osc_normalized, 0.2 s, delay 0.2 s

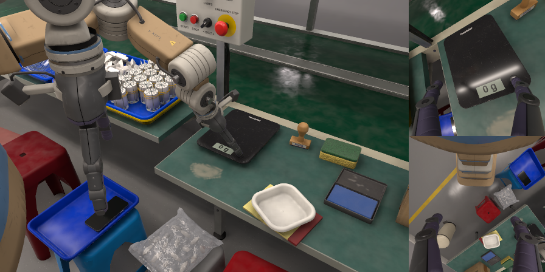R 284 24 1065, 0 0 -100, 0 100 0, 126, tips 0 -74 146, 0 74 147. L 533 399 805, 35 42 -84, 43 -87 -26, 126, tips 0 75 146, 0 -74 147. Camera 368 -356 1387, 12 79 -61, 99 -16 -2

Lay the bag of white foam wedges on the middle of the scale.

[-0.007, 0.001, 0.001, 0.000, 0.000, 0.000, -1.00, 0.000, 0.000, 0.000, 0.000, 0.000, 0.000, -0.252, -0.101, -0.037, -0.134, 0.048, -0.051, -1.00, 0.000, 0.000, 0.000, 0.000, 0.000, 0.000]
